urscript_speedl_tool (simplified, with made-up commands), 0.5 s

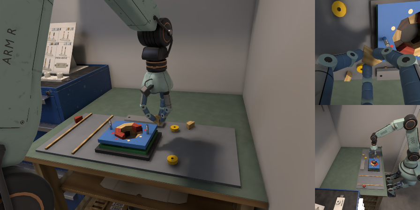R -8 291 570, 0 100 -1, -64 0 77, 19, tips 0 -16 146, 16 9 147, -16 9 147. Base. Camera 417, -2 41 91, 100 4 0

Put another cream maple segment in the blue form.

speedl(in_tool([0.124, 0.085, 0.019, -0.01, 0.01, -1.71]), a=5)
rq_move(247)
set_thumb([0.000, 0.000, 0.000])
set_index([0.000, 0.000, 0.000])
set_middle([0.000, 0.000, 0.000])
set_base([0.000, 0.000, 0.000])
